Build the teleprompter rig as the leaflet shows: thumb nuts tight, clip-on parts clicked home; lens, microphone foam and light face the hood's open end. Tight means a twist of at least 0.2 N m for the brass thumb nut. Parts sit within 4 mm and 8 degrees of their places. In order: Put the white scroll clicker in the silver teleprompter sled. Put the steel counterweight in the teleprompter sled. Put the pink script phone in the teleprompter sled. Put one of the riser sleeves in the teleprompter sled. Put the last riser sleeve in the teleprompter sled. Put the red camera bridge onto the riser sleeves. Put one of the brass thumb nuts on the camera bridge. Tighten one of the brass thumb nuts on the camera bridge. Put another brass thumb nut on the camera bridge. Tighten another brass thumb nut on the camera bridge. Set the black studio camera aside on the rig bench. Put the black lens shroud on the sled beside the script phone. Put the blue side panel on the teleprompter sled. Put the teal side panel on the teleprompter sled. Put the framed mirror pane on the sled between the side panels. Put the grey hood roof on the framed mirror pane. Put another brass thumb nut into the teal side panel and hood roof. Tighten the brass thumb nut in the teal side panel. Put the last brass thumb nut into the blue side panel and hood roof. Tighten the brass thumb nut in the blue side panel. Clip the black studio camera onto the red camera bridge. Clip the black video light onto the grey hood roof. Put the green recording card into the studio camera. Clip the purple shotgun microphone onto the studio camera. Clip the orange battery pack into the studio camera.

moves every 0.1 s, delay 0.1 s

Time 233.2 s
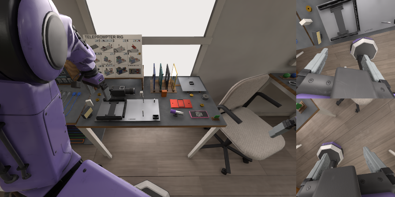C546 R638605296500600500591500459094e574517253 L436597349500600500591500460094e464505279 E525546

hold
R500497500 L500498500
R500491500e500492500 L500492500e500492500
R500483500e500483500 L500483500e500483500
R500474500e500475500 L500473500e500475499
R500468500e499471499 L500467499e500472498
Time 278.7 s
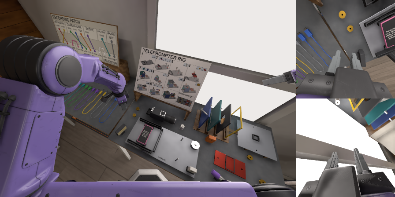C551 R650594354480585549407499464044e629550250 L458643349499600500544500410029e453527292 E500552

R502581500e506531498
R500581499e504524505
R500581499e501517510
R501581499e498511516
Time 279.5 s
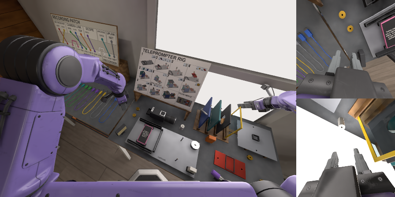C551 R651646354481585549406499465044e631564256 L458643349499600500544500410029e453527292 E500552

R500556500
R500535499
hold
hold
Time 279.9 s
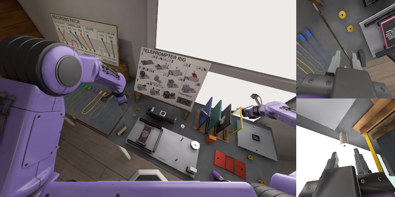C551 R651664354481585550406499465044e628570265 L458643348499600500544500410029e453527291 E500552

hold
hold
hold
R501508500
R500516500500501499500
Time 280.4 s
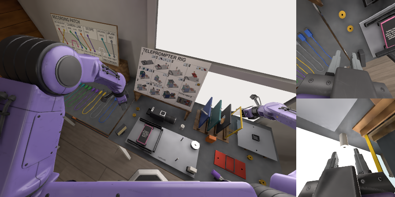C551 R651664354481585550406500465044e628571265 L458643349499600500544500410029e453527292 E500552

R500522499
R500523500
R500520500
R500515500
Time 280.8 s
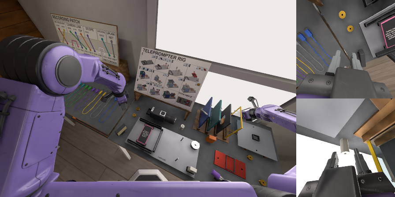C551 R651670354482585550406500466044e627573268 L458643349499600500544500410029e453527292 E500552

R500510500
hold
hold
hold
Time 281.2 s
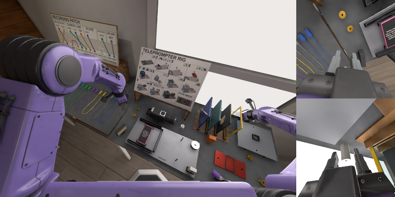C551 R651674354482585550406500466044e626576269 L458643349499600500544500410029e453527292 E500552

hold
R500500499500500500460
R500500499500500500460
R500500500500500500461
hold
